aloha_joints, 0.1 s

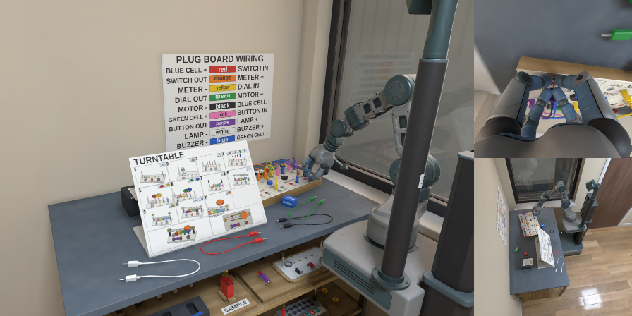R joints 71 -69 10 125 -9 18 -60, 543 -116 61, 45 14 -88, 37 87 33, 10, tips 0 -18 158, 18 0 158, 0 11 154, -16 0 157. Torso joints 555. Base. Camera -468 866 610, 81 -49 -33, -51 -86 2
[1.234, -1.210, 0.182, 2.174, -0.159, 0.310, -1.044, 0.06, 0.000, -0.018, 0.158, 0.018, 0.000, 0.158, 0.000, 0.011, 0.154, -0.016, 0.000, 0.157, 0.555, 0.000, 0.000, 0.000]

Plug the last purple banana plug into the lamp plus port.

[1.235, -1.212, 0.171, 2.176, -0.159, 0.318, -1.042, 0.11, 0.000, -0.023, 0.158, 0.023, 0.000, 0.158, 0.000, 0.016, 0.154, -0.021, 0.000, 0.157, 0.555, 0.000, 0.000, 0.000]
